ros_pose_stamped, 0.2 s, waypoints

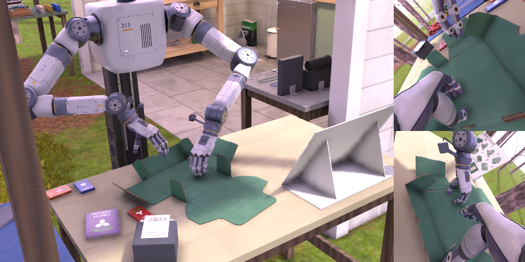R 401 -116 112, 0 0 -100, 65 76 0, 96, tips 16 -12 123, 21 105 125, 4 106 125, -12 107 122, -27 101 104. L 486 45 17, 1 -1 -100, -41 91 -1, 32, tips 13 -24 123, 21 -70 125, 4 -72 125, -12 -74 122, -27 -76 109. Base. Camera 1866 -770 880, -79 46 -40, 52 85 -5
right_pose: {position: {x: 0.4009, y: -0.1156, z: 0.1117}, orientation: {x: -0.348, y: -0.937, z: 0.001, w: 0.002}}
right_gripper: {position: 0.0960}
right_thumb: {thumb_x: 0.0155, thumb_y: -0.0120, thumb_z: 0.1231}
right_index: {index_x: 0.0211, index_y: 0.1045, index_z: 0.1246}
right_middle: {middle_x: 0.0038, middle_y: 0.1061, middle_z: 0.1255}
right_ring: {ring_x: -0.0123, ring_y: 0.1072, ring_z: 0.1218}
right_little: {little_x: -0.0274, little_y: 0.1013, little_z: 0.1039}
left_pose: {position: {x: 0.4857, y: 0.0450, z: 0.0169}, orientation: {x: -0.211, y: 0.977, z: -0.005, w: 0.002}}
left_gripper: {position: 0.0317}
left_thumb: {thumb_x: 0.0133, thumb_y: -0.0244, thumb_z: 0.1233}
left_index: {index_x: 0.0207, index_y: -0.0697, index_z: 0.1249}
left_middle: {middle_x: 0.0041, middle_y: -0.0725, middle_z: 0.1249}
left_ring: {ring_x: -0.0122, ring_y: -0.0742, ring_z: 0.1216}
left_little: {little_x: -0.0275, little_y: -0.0757, little_z: 0.1094}
base: {forward: 0.0000, left: 0.0000, turn_left: 0.000}

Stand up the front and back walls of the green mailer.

right_pose: {position: {x: 0.3815, y: -0.0981, z: 0.0877}, orientation: {x: -0.467, y: -0.884, z: 0.004, w: 0.004}}
right_thumb: {thumb_x: 0.0164, thumb_y: -0.0120, thumb_z: 0.1233}
right_index: {index_x: 0.0210, index_y: 0.1054, index_z: 0.1248}
right_middle: {middle_x: 0.0038, middle_y: 0.1063, middle_z: 0.1255}
right_ring: {ring_x: -0.0128, ring_y: 0.1063, ring_z: 0.1215}
right_little: {little_x: -0.0284, little_y: 0.1036, little_z: 0.1021}
left_pose: {position: {x: 0.4829, y: 0.0474, z: 0.0060}, orientation: {x: -0.211, y: 0.978, z: -0.001, w: -0.001}}
left_gripper: {position: 0.0359}
left_thumb: {thumb_x: 0.0152, thumb_y: -0.0223, thumb_z: 0.1243}
left_index: {index_x: 0.0208, index_y: -0.0726, index_z: 0.1248}
left_middle: {middle_x: 0.0041, middle_y: -0.0725, middle_z: 0.1253}
left_ring: {ring_x: -0.0122, ring_y: -0.0741, ring_z: 0.1216}
base: {forward: 0.0000, left: -0.0001, turn_left: 0.000}
